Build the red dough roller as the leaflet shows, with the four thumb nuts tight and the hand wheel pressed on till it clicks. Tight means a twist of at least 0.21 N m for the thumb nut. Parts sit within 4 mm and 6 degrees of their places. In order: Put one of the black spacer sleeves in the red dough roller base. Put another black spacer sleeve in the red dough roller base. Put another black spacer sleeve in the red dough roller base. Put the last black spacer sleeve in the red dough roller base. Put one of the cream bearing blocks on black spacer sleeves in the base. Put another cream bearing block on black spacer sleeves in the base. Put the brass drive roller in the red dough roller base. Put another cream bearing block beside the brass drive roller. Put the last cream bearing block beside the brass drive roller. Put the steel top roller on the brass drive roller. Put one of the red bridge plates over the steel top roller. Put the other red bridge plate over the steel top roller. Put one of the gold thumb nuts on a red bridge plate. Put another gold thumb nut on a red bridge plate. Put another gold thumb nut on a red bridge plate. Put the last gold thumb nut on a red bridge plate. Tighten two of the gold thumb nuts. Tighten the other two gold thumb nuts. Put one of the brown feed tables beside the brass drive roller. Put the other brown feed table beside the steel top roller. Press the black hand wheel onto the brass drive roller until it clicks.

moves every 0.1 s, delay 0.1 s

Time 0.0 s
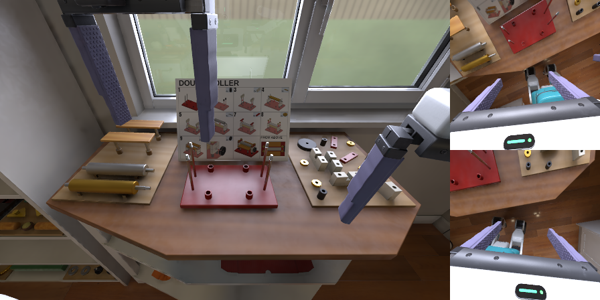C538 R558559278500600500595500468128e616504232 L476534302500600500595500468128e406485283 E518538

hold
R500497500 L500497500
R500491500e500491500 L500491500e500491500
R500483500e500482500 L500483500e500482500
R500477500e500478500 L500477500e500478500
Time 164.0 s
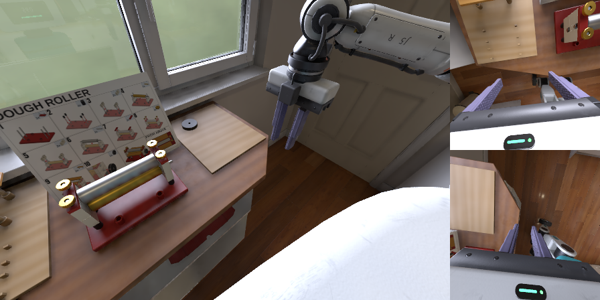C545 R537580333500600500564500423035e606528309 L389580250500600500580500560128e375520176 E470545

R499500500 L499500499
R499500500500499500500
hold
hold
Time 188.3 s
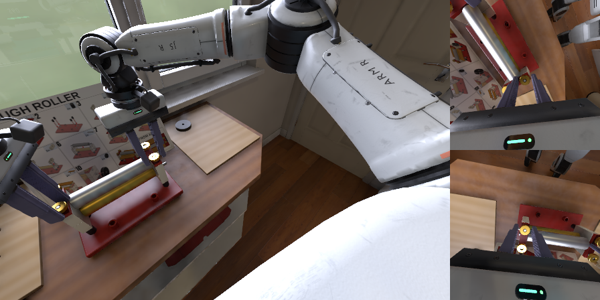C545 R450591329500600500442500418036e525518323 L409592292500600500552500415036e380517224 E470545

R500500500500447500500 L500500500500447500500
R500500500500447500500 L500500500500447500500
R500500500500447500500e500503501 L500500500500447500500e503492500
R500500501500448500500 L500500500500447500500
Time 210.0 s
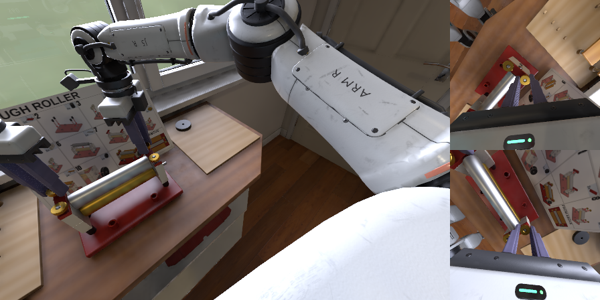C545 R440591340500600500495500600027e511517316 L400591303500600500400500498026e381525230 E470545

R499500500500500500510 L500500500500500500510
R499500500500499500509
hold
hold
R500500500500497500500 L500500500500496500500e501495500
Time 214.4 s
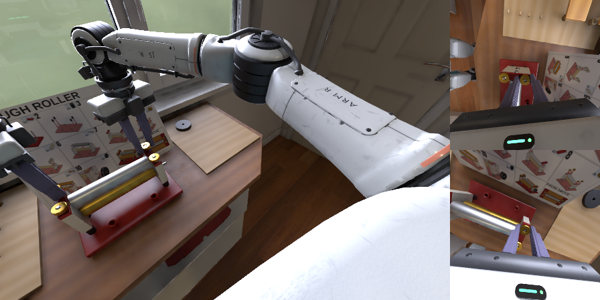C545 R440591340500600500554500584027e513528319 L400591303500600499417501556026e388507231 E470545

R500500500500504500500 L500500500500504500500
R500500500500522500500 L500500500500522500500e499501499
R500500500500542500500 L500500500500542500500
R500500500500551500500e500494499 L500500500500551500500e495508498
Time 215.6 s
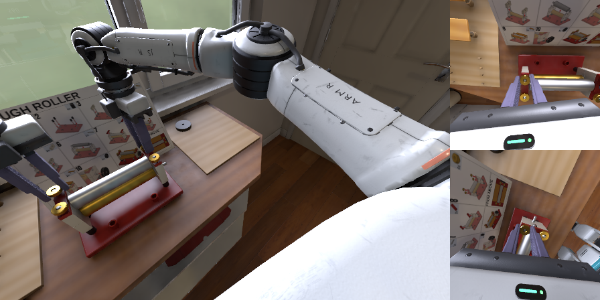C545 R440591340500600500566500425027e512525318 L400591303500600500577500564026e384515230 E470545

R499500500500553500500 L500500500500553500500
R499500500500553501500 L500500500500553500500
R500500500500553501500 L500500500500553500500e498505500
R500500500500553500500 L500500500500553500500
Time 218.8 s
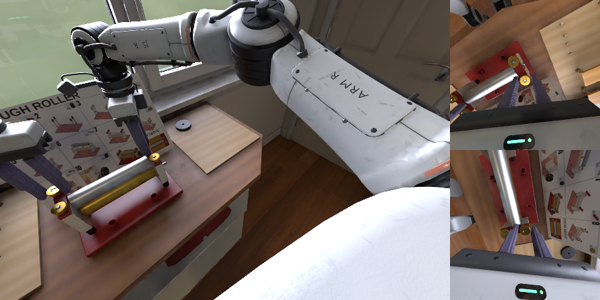C545 R440591340500600500445500583036e512519316 L400591303500600500415500447036e381523230 E470545

R500500500500447500500 L500500499500447500500e501494500
R500500500501447500500 L500500500500447500500
R500500500501447500500 L500499500500447500500
R500500500500447500500 L500500500500447500500e502494501
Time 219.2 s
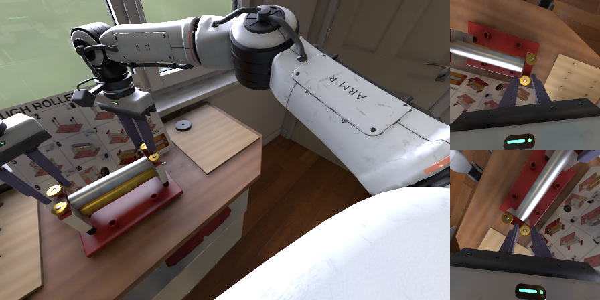C545 R440591340500600500402500517036e512521317 L400591303500600500480500402036e381522230 E470545

R500501500500447500500 L500500500500447500500
R500500500500447500500 L500500500500447500500
R500500500500447500500 L500500500500447500500e502495501
R499500500500447500500 L500500500500447500500
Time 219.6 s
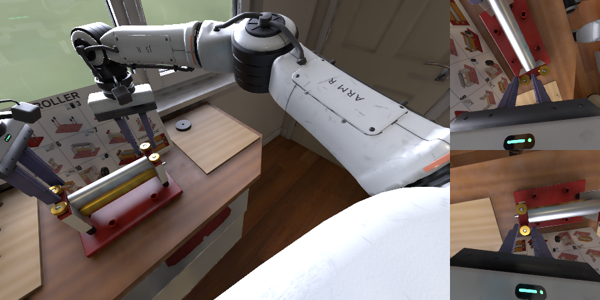C545 R440591340500600500419500441036e512523318 L400591303500600500557500418036e382519230 E470545

R500500500500447500500 L500500500500447500500
R500500500500447500500 L500500500500447500500e502493500
R500500500500447500500 L500500500499447500500
R500500500500447500500 L501499500500447500500
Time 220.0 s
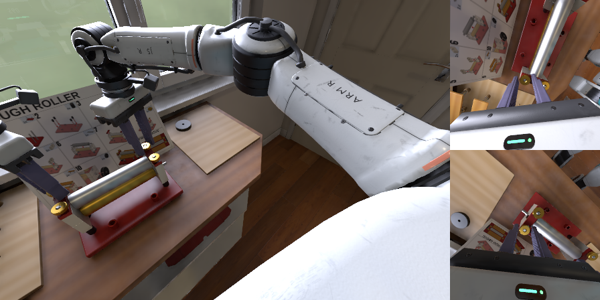C545 R440591340500600500487500401036e512524318 L400591303500600500599500484036e383517230 E470545

R500500500500448500500 L500500500500447500500e503492500
R500500500500447500500 L499500500500447500500
R500500500500447500500 L500500500500447500500
R500501500500447500500 L500500500500447500500e502495500
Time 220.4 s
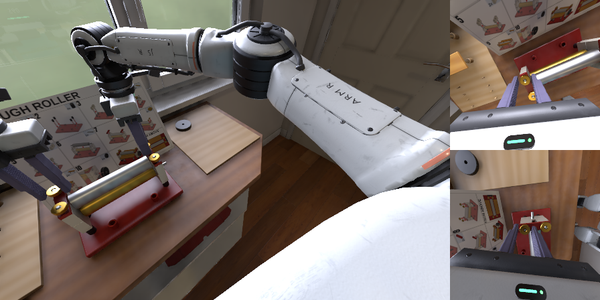C545 R440591340500600500555500416036e512525319 L400591303500600500585501552036e384515230 E470545

R500500500500447500500 L500500500500447500500
R500500500500447500500 L500500500500447500500e504491500
R500500500501447500500 L500500500500447500500
R500500500501447500500 L500499500501447500500
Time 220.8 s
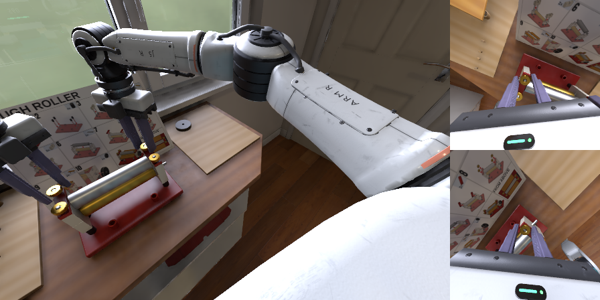C545 R440591340500600500600501492036e513527319 L400591303500600499511501599036e385511231 E470545

R500500500500447500500 L500500500501447500500e503492500
R500500500500447499500 L500500500500447500500
R500500500500447499500 L500500500500447500500e505491501
R500500500500451500500 L500500500500451500500
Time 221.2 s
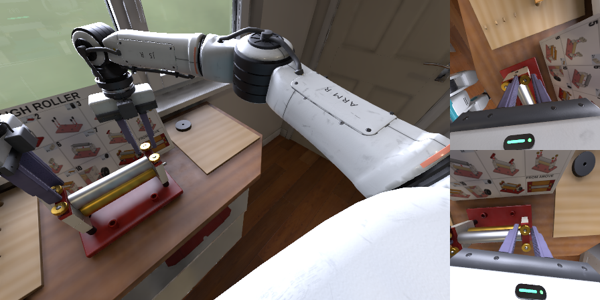C545 R440592340500600500581500558036e513528319 L400592303500600500444500583036e386509231 E470545

R500500500500470500500 L500500500500470500500
R500500500500490500500 L500500500500490500500
hold
R500500500500500500500
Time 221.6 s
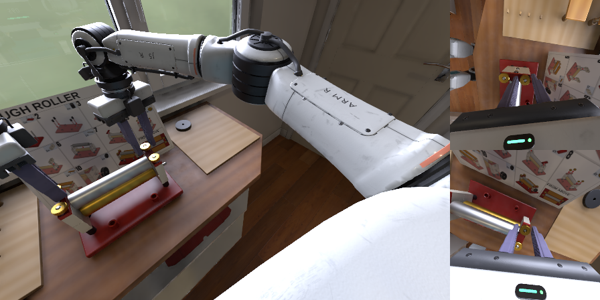C545 R440591340500600500554500584036e512528319 L400591303500600500417500556036e388507231 E470545

hold
R500500500500500500464 L500500500500500500464
hold
hold
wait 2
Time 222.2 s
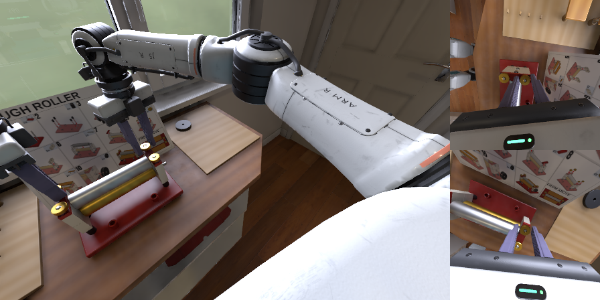C545 R440592340500600500554500584028e512528319 L400591303500600500417500556026e388507231 E470545

hold
R500500500500504500500 L500500500500504500500
R500500500500522500500 L500500500500522500500e499502499
R500500500500542500500e501495499 L500500500500542500500
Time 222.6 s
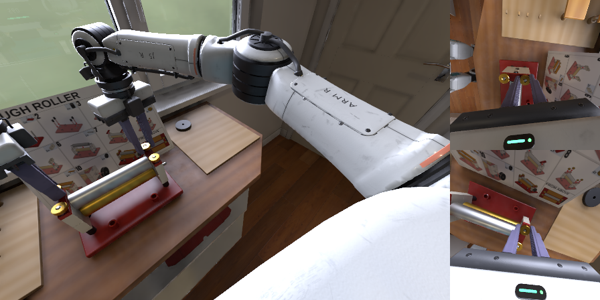C545 R440591340500600500560500580027e512528319 L400591303500600500422500562026e388507231 E470545

R500500500500552500500 L500500500500552500500
R500500499500553500500 L500500500500553500500e495508499
R500500499500553500500 L500500500500553500500
R500500499500553500500 L500500500500553500500
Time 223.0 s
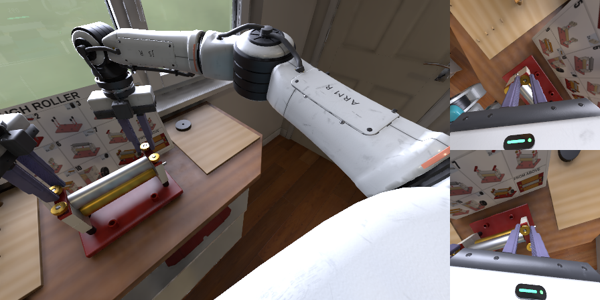C545 R440592340500600500599500516027e513526319 L400591303500600500487500599026e386510230 E470545

R500500499500553500500 L500500500500553500500e497507500
R500500499500553500500 L500500500500553500500
R499500499500553500500 L500500500500553500500e498505500
R499500499500553500500 L500500500500553500500
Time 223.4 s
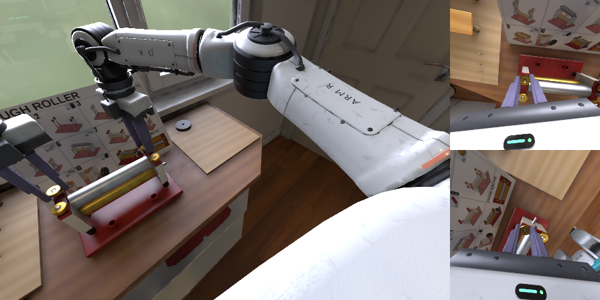C545 R440592340500600500573500432027e512525319 L400591303500600500570500571026e384514230 E470545

R499500500500553500500 L500500500500553500500
R499500500500553500500 L500500500500553500500e498506501
R499500500500553501500 L500500500499553500500
R499500500500553501500 L500500500499553500500
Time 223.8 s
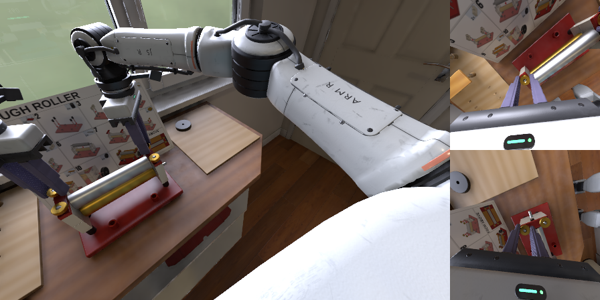C545 R440592340500600500501500400027e512524318 L400592303500600500600500499026e383517230 E470545

R499500500500553501500 L500500500500553500500e499504500
R499500500500553501500 L500500500500553500500
R499500500500553500500 L500500500500553500500
R499500500500553500500 L500500500500553500500e498504499
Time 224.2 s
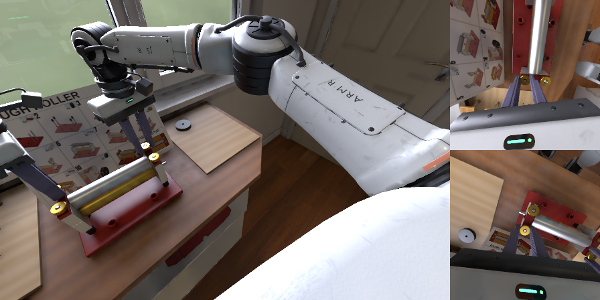C545 R440591340500600500429500430027e512523318 L400591303500600500568500427026e382520230 E470545

R499500500500553500500 L500500500500553499500
R499500500500553500500 L500500500500553499500
R499500500500553500500e500493498 L500500500500553500500e500503499
R499500500500553500500 L500500500500553500500
